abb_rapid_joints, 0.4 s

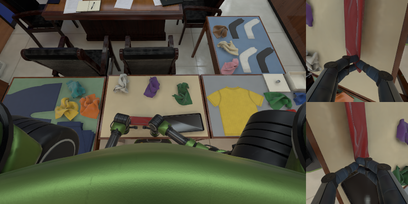R joints -52 -17 96 15 -86 55, 261 -15 863, 40 0 -92, 91 -11 40, 0, tips 0 -5 142, 12 6 144, -12 7 144. L joints -13 -28 103 0 -92 8, 275 190 863, 40 0 -92, -91 10 -40, 0, tips 0 7 143, 12 -6 145, -12 -6 145. Torso joints 828. Base. Head 0 69. Camera 86 0 1808, 36 0 -93, 0 -100 0
T_ROB_R: MoveAbsJ [-51.9,-17.2,95.7,15.1,-85.8,55.1], vmax, fine, tool0;
T_ROB_R: g_MoveTo 0.0;
T_ROB_R: Set_thumb [0.0,-5.4,142.2];
T_ROB_R: Set_index [11.5,6.2,144.3];
T_ROB_R: Set_middle [-11.5,6.7,144.4];
T_ROB_L: MoveAbsJ [-13.1,-28.4,103.1,-0.3,-91.6,8.2], vmax, fine, tool0;
T_ROB_L: g_MoveTo 0.0;
T_ROB_L: Set_thumb [0.0,6.7,142.8];
T_ROB_L: Set_index [11.5,-5.5,145.1];
T_ROB_L: Set_middle [-11.5,-5.7,144.9];
Set_torso [828.4];
Set_base [0.0,0.0,0.0];
Set_head [0.0,68.7];

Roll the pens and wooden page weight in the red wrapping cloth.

T_ROB_R: MoveAbsJ [-52.6,-15.9,89.8,17.7,-83.3,54.5], vmax, fine, tool0;
T_ROB_R: Set_thumb [0.0,0.4,139.4];
T_ROB_R: Set_index [11.5,1.6,142.9];
T_ROB_R: Set_middle [-11.5,2.6,142.7];
T_ROB_L: MoveAbsJ [-13.3,-27.1,97.4,0.5,-90.2,8.1], vmax, fine, tool0;
T_ROB_L: Set_thumb [0.0,0.0,139.8];
T_ROB_L: Set_index [11.5,0.2,142.7];
T_ROB_L: Set_middle [-11.5,-1.0,142.9];
